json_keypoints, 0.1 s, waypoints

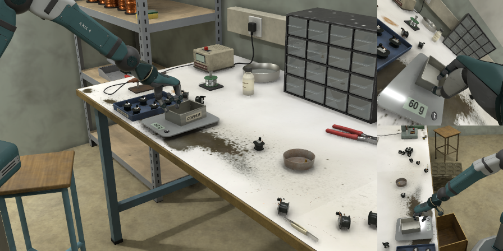R 471 -455 77, 10 -10 -99, 63 -76 14, 11, tips 15 28 124, 15 66 126, 7 43 72. Camera -961 -830 656, 89 20 -40, 20 -98 -5
{"arm": {"points": [459.3, -443.3, 195.5, 461.7, -443.1, 74.5, 481.2, -466.7, 78.8], "thumb": [14.8, 28.4, 123.8], "index": [15.1, 65.9, 125.8], "middle": [6.7, 42.6, 71.7]}}

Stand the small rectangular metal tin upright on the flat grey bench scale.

{"arm": {"points": [435.2, -417.0, 241.6, 437.6, -416.5, 120.6, 457.2, -440.1, 124.9], "thumb": [14.7, 28.5, 123.8], "index": [15.1, 65.6, 125.8], "middle": [5.7, 43.6, 74.3]}}
